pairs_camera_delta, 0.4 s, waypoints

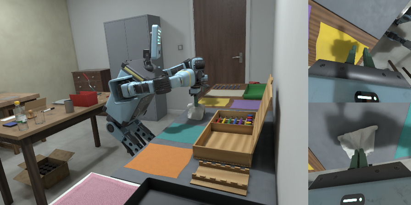R 293 16 1467, 8 97 24, -42 25 -87, 3. L 375 -97 1692, 11 96 25, -97 5 23, 22. Base. Camera 495, -9 -96 -25

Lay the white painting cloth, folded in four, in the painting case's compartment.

R: position x=+15 y=-109 z=-36 rotation rx=+0.6 ry=+2.8 rz=+0.2 grip=+1 | L: position x=+0 y=+0 z=+0 | base forward=+0 left=+0 turn_left=+0.0
